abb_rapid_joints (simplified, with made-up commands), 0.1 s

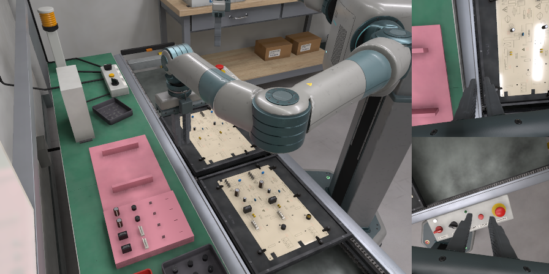R joints 93 52 -80 119 -82 100 -112, 516 -257 152, 0 0 -100, 2 -100 0, 36. L joints 89 48 -91 104 -91 88 -3, 601 278 54, 0 -1 -100, -85 -53 1, 16. Torso joints 613. Base. Camera 491 1034 662, 4 -79 -62, -100 -6 1
T_ROB_R: MoveAbsJ [93.5,51.5,-80.3,119.4,-82.1,99.5,-112.5], v10, fine, tool0;
T_ROB_R: g_MoveTo 36.0;
T_ROB_L: MoveAbsJ [89.2,48.4,-90.8,103.7,-90.7,88.3,-2.7], v10, fine, tool0;
T_ROB_L: g_MoveTo 16.2;
Set_torso [612.6];
Set_base [0.0,0.0,0.0];

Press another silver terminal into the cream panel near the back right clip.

T_ROB_R: MoveAbsJ [93.4,51.5,-80.4,119.4,-82.2,99.5,-112.4], v10, fine, tool0;
T_ROB_L: MoveAbsJ [90.4,52.9,-91.9,98.4,-90.0,88.4,-13.1], v300, fine, tool0;
Set_torso [613.6];
Set_base [-0.1,0.0,0.0];
